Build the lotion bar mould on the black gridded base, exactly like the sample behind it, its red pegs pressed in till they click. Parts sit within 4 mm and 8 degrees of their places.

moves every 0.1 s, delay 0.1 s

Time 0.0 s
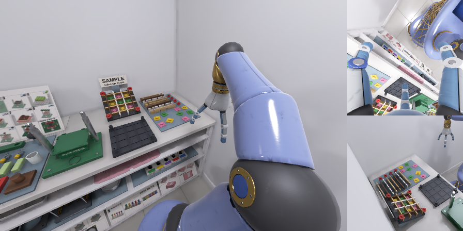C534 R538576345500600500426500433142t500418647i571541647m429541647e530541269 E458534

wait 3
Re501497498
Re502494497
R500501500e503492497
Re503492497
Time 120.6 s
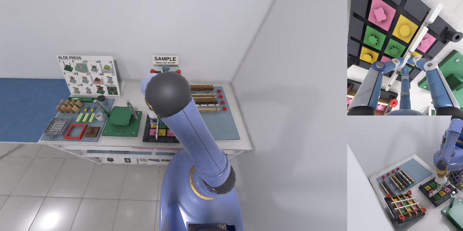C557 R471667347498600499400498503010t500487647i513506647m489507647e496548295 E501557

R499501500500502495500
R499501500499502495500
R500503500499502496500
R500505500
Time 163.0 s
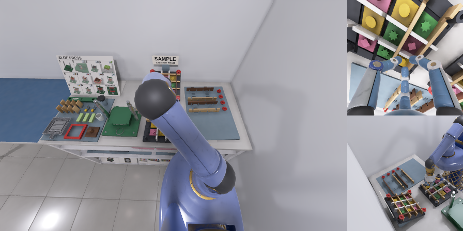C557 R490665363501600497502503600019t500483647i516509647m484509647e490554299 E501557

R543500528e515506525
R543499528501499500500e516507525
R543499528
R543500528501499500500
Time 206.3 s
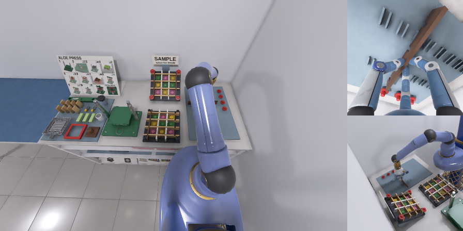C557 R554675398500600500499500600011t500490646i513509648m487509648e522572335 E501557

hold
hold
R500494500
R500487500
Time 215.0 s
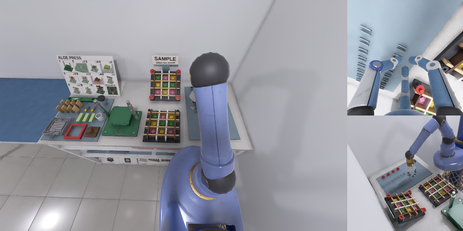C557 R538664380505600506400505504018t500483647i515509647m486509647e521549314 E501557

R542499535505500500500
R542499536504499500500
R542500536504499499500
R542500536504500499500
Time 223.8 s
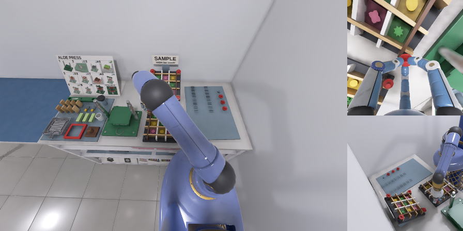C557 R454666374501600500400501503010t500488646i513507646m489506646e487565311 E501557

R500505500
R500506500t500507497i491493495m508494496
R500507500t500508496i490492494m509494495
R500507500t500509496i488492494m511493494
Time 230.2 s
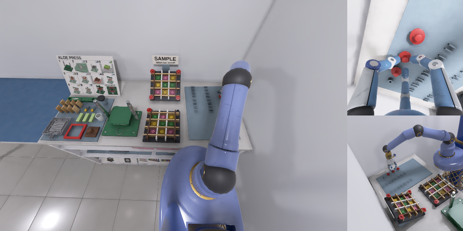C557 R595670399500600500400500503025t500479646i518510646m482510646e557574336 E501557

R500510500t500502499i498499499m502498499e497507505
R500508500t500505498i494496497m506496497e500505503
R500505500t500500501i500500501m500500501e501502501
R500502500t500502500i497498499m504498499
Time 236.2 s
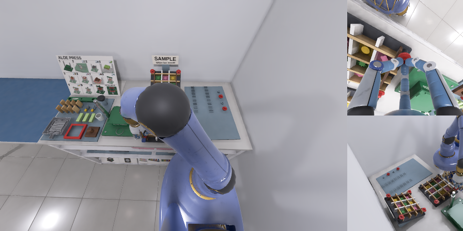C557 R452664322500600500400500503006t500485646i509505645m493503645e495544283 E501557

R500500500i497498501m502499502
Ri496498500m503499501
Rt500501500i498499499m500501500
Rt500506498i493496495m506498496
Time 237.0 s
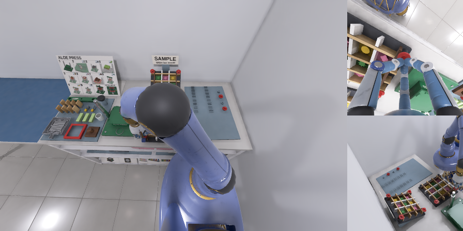C557 R452664322500600500400500503000t500489644i506502645m495501645e495544283 E501557

Rt500500503i501503501m502501502
Rt500502501m502501501
Rt500504500
Rt500506500
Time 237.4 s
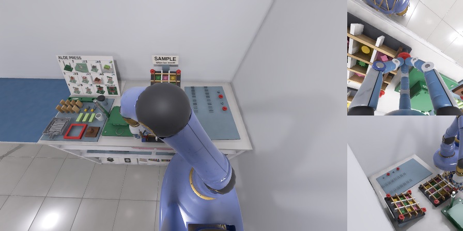C557 R452664322500600500400500503001t500489647i509504647m495502647e495544283 E501557

hold
Rt500502499i497499499m503499499
Rt500506496i491495495m508495495
Rt500511494i486492492m513492492
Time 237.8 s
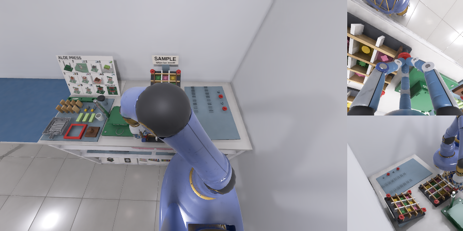C557 R452664322500600500400500503000t500492648i509505647m495503647e495544283 E501557

R500500500t500512493i484491490m516491489
R500498500m515491490
hold
Rt500511494
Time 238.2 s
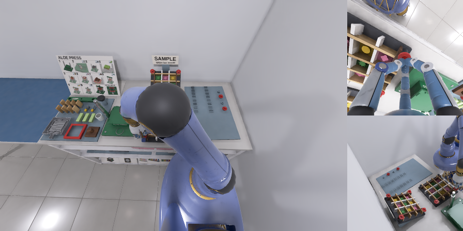C557 R452663322500600500400500503000t500493646i507503646m495503647e495544283 E501557

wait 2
Rt500509495i487493492m513492491
Rt500501497i496498496m504498495
Rt500491500i506505500m492504499
Rt500488500i511507500m487507500
hold
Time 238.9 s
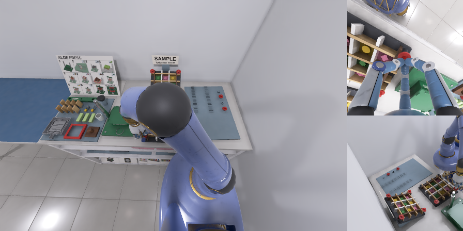C557 R452663322500600500400500503005t500488646i509505645m492504645e495544283 E501557

hold
hold
Rm499501500
R501500500
R502500500
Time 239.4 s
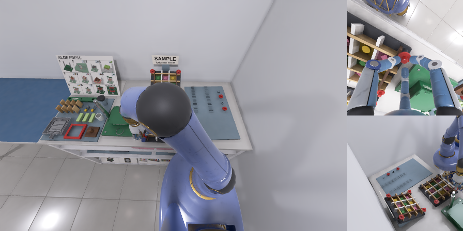C557 R452663322500600500400500503024t500480646i518510646m482510646e495544283 E501557

R502502500
R501504500
R501505500
R501505500
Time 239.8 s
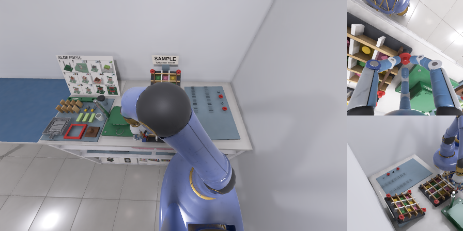C557 R453664322500600500400500503024t500480646i518510646m482510646e495544283 E501557

R500505500
R500504500
R500503500
R500502500
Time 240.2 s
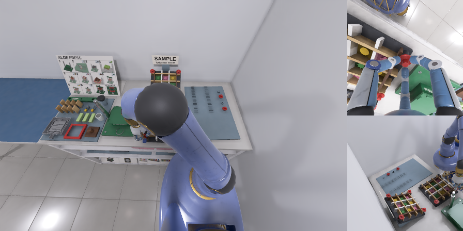C557 R453666322500600500400500503024t500480646i518510646m482510646e494545284 E501557

R500502500
hold
hold
hold
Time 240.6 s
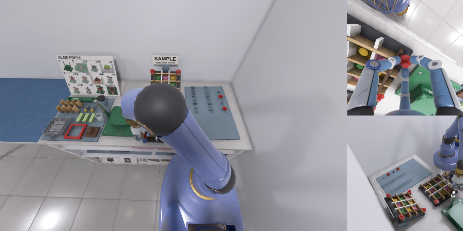C557 R453667322500600500400500503024t500480646i518510646m482510646e493545284 E501557

Rt500504500i496498500m504498500
hold
Rt500504500m504498500
Rt500504500i501500500m502499500
Rt500504501m499500500
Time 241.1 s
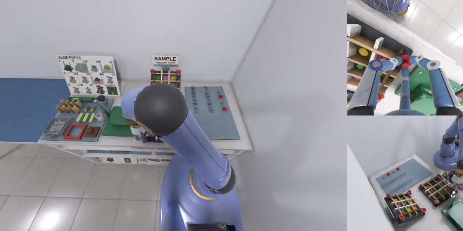C557 R453667322500600500400500503019t500484646i516509647m485509647e493545284 E501557

Rt500502499i495498498m504498498
Rt500505497i490495496m509495496
Rt500509494i485492493m514492493
R500500500500500501500t500510495i484492492m513493493
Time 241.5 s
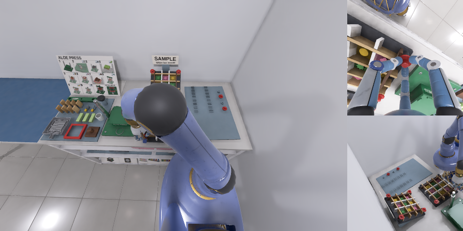C557 R453667322500600500400500503016t500485646i516509647m487507646e494545284 E501557

Rt500507497i486493493m510495495
Rm510495494
R500501501i485492492m511495494
R500503501
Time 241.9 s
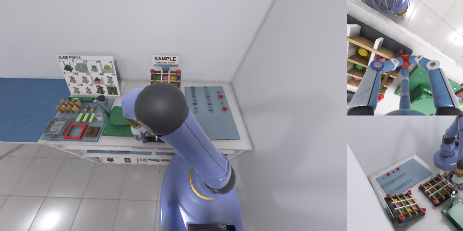C557 R453667322500600500400500503014t500486646i516509647m488506645e494545284 E501557

R500505501t500508496i484492491m511494494
R500507501
R500508501
R500509501
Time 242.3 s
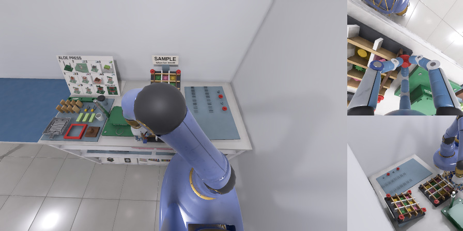C557 R453668322500600500400500503014t500487645i516509647m488506645e493546285 E501557

R500509501
hold
R500506501
R500504501
R500501501
R500500501
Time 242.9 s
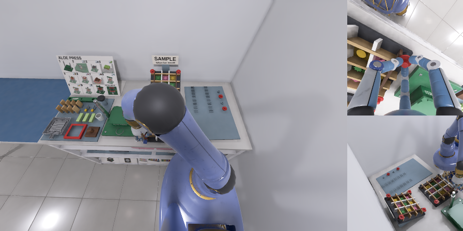C557 R453669322499600500400499503014t500486645i516509647m488506645e493546285 E501557

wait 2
Rt500504498i492496496m506497497
Rt500501500i500501500m501500500
Rt500499500i501501500m499500500
Rt500498500i502501500m499501500
Rt500497500i502501500m498501500
Rm498501500
Rt500498500
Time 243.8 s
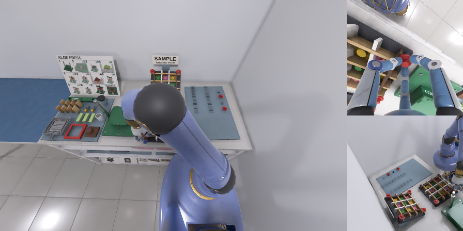C557 R453669322500600500400500503019t500484645i519510647m486507645e493546285 E501557

Rt500498500
R501497500t500498500
R501491500m499500500
R507485503t500499501m498501501
R519481508t500498501i499500500m497502501
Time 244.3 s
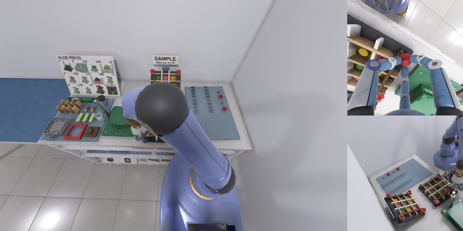C557 R453667322500600500400500503022t500482645i519510647m485508645e494545284 E501557

R533483514
R544491518m498502501
R549498521
R551500521
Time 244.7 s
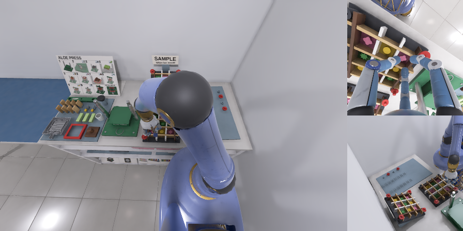C557 R469661329499600500400499503025t500480646i518510647m482510646e504540285 E501557

R551500521e516496507
R551500521
R550500521
R551500521t500499501
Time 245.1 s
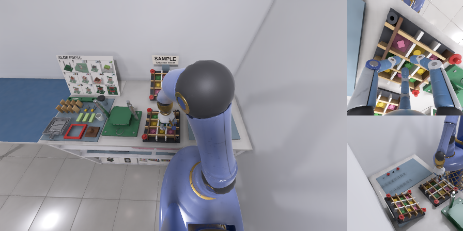C557 R488661337499600500400499503025t500480646i518510647m482510647e512538288 E501557

R551500521
R550500521
R551500521
R551500521
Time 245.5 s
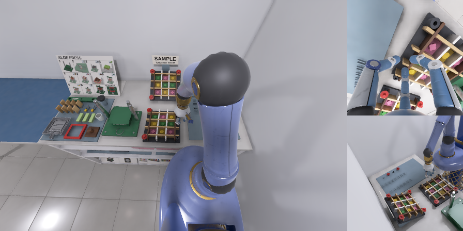C557 R513661348499600500400499503026t500479647i518510647m482510647e520538294 E501557

R551500521
R551500521e510506517
R551500521e510508518
R550500521500500498500e514508519
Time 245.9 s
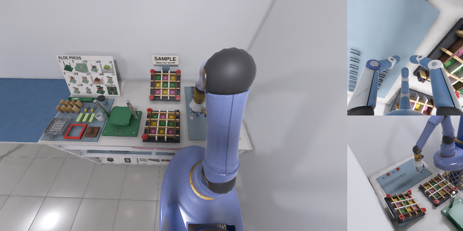C557 R532661356499600500400499503026t500479647i518510647m482510647e526540301 E501557

R550499521e517509520
R550499521e517511520
R550500521e519513520
R551500521e520514520
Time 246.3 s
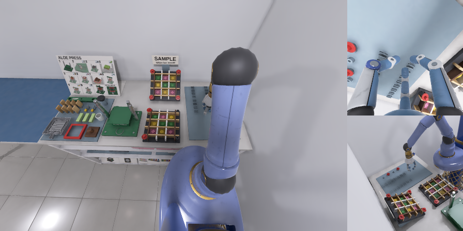C557 R557661367500600500400500503026t500479647i518510647m482510647e533544310 E501557

R551500520e522515520
R550500520e523517520
R549501521e524519520
R549502521e525521519
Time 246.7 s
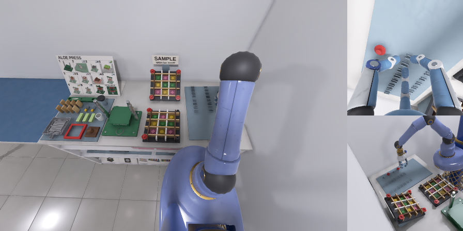C557 R579661376500600499400500503026t500479647i518510647m482510647e543551319 E501557

R541508517
R529517511
R516520506
R506516503
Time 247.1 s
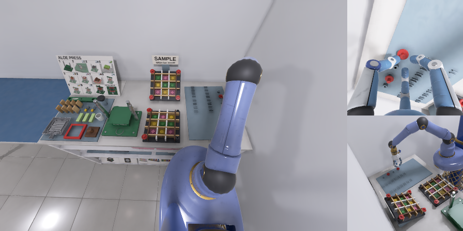C557 R595666383500600499400500503026t500479647i518510647m482510647e553560327 E501557

R500509501
hold
hold
R500500500
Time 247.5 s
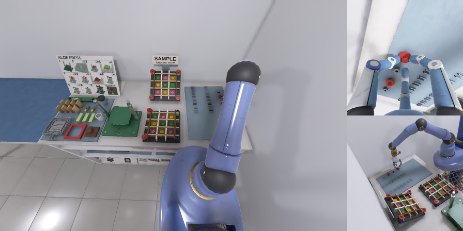C557 R595670383500600500400500503026t500479647i518510647m482510647e554563329 E501557

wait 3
R500503500t500503499i496498499m503498499
R500508500t500507497i492496496m508496496
R500511500t500503499i497498499m503498499
R500510500499500500500t500499501i502501501m498501501
